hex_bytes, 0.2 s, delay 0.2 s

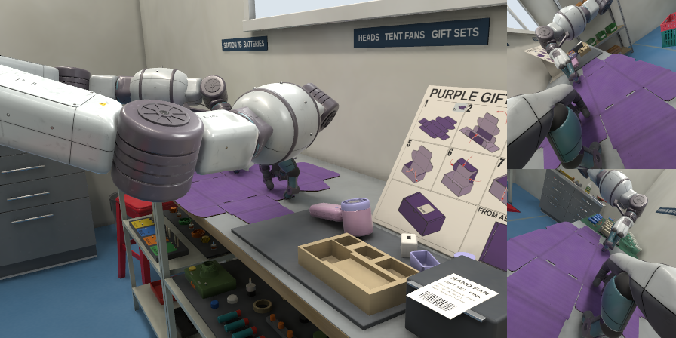R 43 355 1096, -2 100 6, -47 -6 88, 38, tips 21 18 143, 22 98 145, 8 55 93. L -87 355 1336, 3 100 -5, -47 6 88, 38, tips 22 -18 143, 22 -98 145, 8 -54 93. Base. Camera 368, -1 26 97, 100 6 0

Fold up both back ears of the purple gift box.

8048707DB8DB8037FFABC8008008008008008008008008008087927D272F8037FBAD5800800800800800800800800800800800800
